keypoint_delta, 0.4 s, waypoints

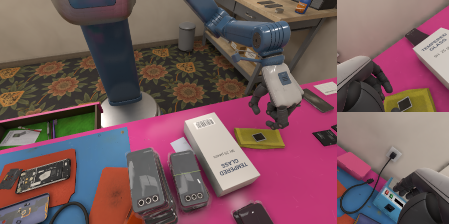R -416 305 160, 2 100 -9, 28 -10 -96, 136, tips 21 -16 175, 30 148 177, 6 149 178, -18 150 173, -40 147 146. L 337 471 381, 2 100 -4, -34 4 94, 22, tips 24 -36 155, 24 -97 157, 9 -61 106, -14 -57 94, -30 -55 85. Camera 1327, -1 75 67, 100 1 0

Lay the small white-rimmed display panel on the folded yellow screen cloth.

R500500501499499499499499499t500500500 L461474552497499506500500498t500499500i500501500m500500500r500500500l501500499
